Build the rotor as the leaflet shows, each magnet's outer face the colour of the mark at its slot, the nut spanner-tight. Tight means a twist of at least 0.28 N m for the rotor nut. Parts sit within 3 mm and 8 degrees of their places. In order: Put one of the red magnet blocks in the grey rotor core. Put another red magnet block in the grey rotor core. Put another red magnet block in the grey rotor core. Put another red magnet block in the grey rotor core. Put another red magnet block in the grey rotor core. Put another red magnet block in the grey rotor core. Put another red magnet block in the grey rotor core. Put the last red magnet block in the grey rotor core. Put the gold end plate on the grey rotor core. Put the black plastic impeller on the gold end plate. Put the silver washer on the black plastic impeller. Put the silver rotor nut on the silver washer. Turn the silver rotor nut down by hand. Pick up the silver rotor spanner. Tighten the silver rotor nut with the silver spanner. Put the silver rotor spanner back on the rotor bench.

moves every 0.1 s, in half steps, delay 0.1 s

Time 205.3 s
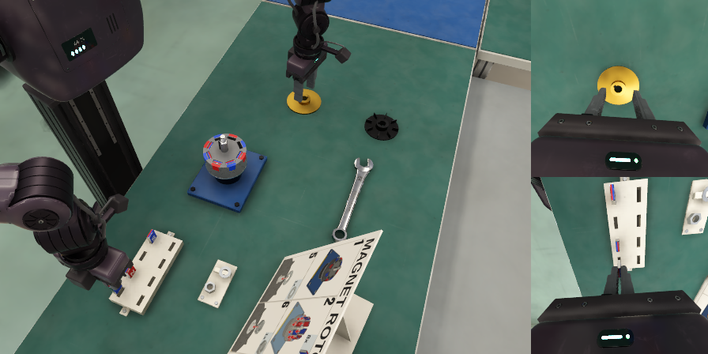C555 R430682325500600499592500462004e361589316 L525692453500600500442500418048e503597519

R524416532502490501500
R540416554502484501500e547438514
R554422572500478500500e565422523
R561430583500474500500e575418532
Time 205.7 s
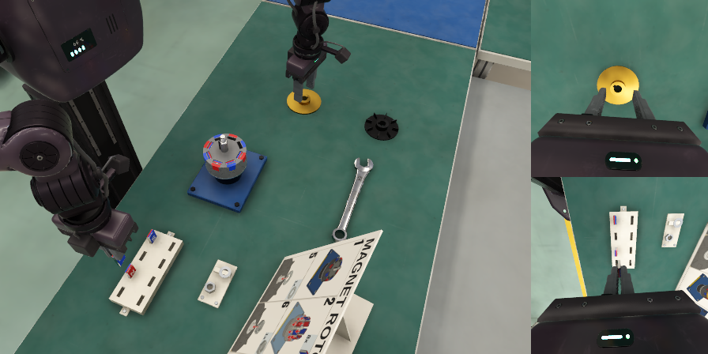C555 R439664336500600500596500473004e369577319 L525692453500600500442500418048e503597519

R563440587500474500500e580432536
R566448590500472500500e585448537
R567456591503472500500e588462539
R569464592503472500500e589468545
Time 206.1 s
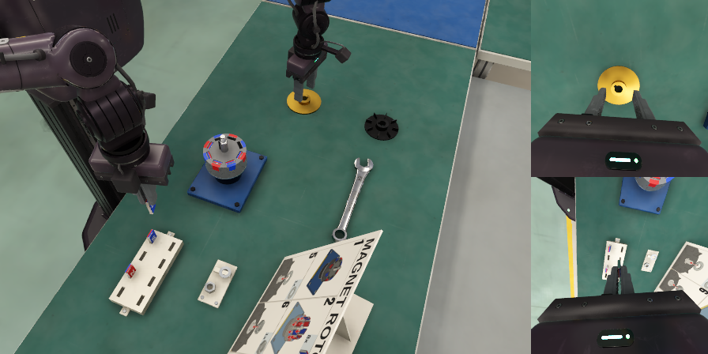C555 R454652355500600500600500494004e387564328 L525692453500600500442500418048e503597519

R570470595501470498500
R570478598501470498500
R571488596501470498500
R571502596500470500500
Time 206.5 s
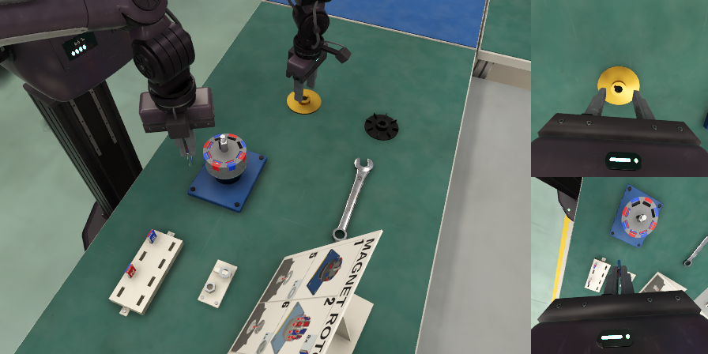C555 R470648377500600500599500516004e407560340 L525693453500600500442500418048e503597519

R568518594500470500500
R562542585501474498500
R551562569501478496500
R529566541500486497500
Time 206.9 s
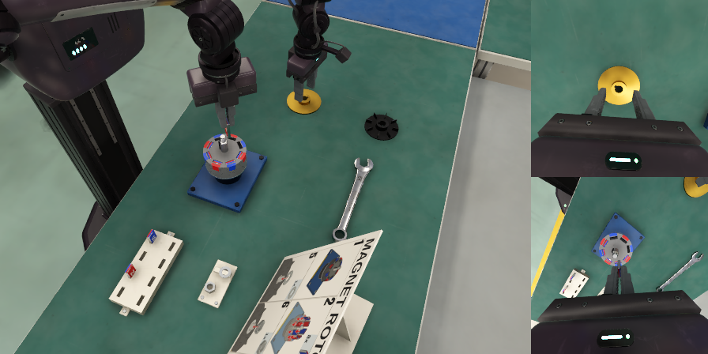C555 R485657396499600500593501536004e425564355 L525693453500600500442500418048e503597519

R511556515501494498500
R502538501
R497520498
R497508498
